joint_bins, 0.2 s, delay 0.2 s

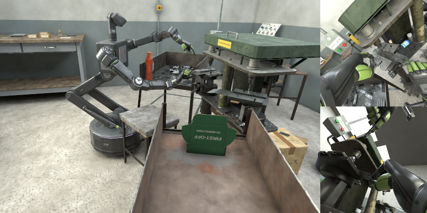R joints 50 5 -62 53 -94 -62 127, 711 -44 795, 100 -6 -1, 1 0 100, 0, tips 16 40 124, 16 52 126, 6 45 63, -10 44 56, -22 42 51. L joints 107 18 -87 74 62 -84 67, 635 72 930, 15 2 -99, -97 -19 -15, 0, tips 33 -78 95, 29 -110 121, 6 -40 64, -10 -38 59, -22 -37 55. Torso joints 189. Base. Camera 763 -1695 1253, -17 89 -41, 98 20 2

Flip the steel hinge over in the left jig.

128 128 128 128 128 128 128 0 128 128 128 128 128 128 128 128 128 128 128 128 128 128 128 128 128 128 128 128 128 128 0 128 128 128 128 128 128 128 128 128 128 128 128 128 128 128 128 128 128 128
